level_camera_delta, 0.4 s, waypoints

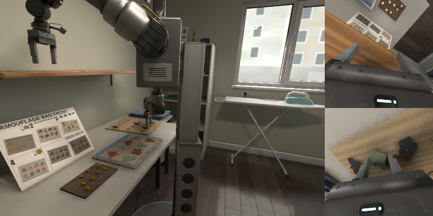R -110 496 1460, 0 100 0, -44 0 -90, 51. L -523 -16 791, 0 100 0, -2 0 -100, 110. Base. Camera 524, 1 23 97, 100 -2 0

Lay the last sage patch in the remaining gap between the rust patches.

R500500500500499500482 L500500499
